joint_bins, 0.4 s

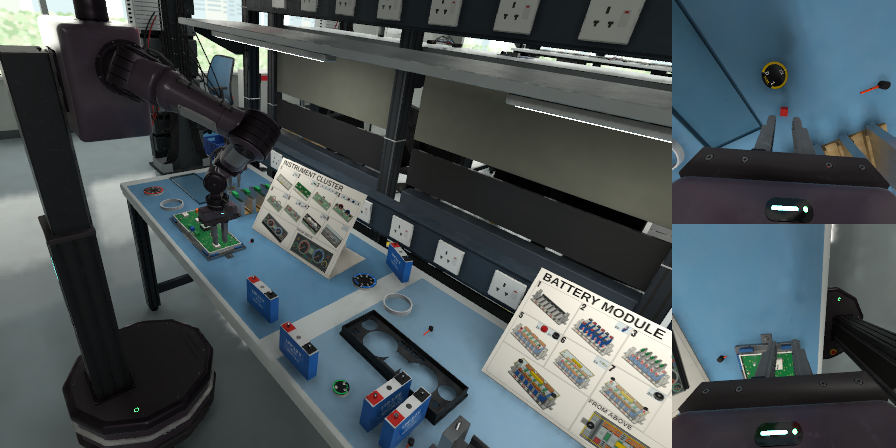R joints 62 54 -114 120 -54 -36 56, 260 -196 93, 0 0 -100, -100 -1 0, 20. L joints 67 28 -103 51 -58 -1 -6, 551 257 56, 0 0 -100, 86 -51 1, 23. Torso joints 855. Base. Camera -195 -1204 764, 61 63 -48, 75 -65 9

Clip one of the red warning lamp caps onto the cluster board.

128 128 128 128 128 128 128 47 119 114 125 104 135 133 122 54 128 128 128 128
